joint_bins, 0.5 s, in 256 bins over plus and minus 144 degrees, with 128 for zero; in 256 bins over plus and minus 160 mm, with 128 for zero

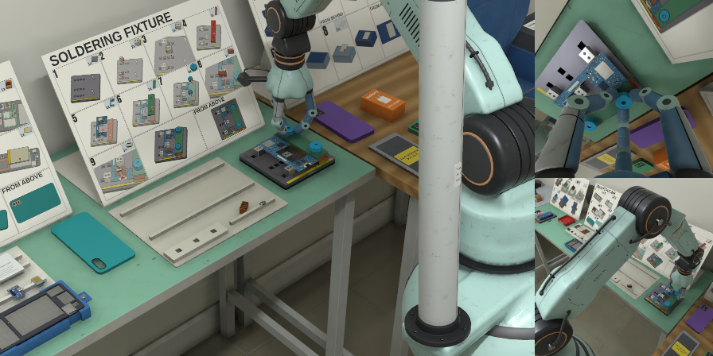R joints 11 42 90 2 40 59, 527 -106 847, 0 0 -100, 32 -95 0, 19, tips 0 -18 147, 15 8 146, -16 9 146. Torso joints 280. Base. Camera -574 972 1841, 59 -55 -59, -68 -74 1

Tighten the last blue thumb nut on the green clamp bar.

128 128 128 128 129 184 8 128 128 128 128 128 128 128 128 128 128 128 128 128
